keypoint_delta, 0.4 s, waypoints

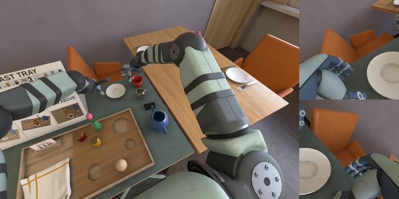R -136 527 548, -21 96 -16, -60 1 80, 43, tips 13 11 104, 18 67 105, 3 68 106, -11 69 102. L -265 526 456, 22 96 18, 60 1 -80, 44, tips 13 -11 104, 18 -68 106, 4 -68 105, -11 -68 102. Base. Head -26 53. Camera 603, 0 80 60, 100 0 0

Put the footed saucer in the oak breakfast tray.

R487547493498500504503499497t500500500i500500500m500499500r500500500 L508549503497499504503499497t500500500i500499500m500500500r500500500 B500500500
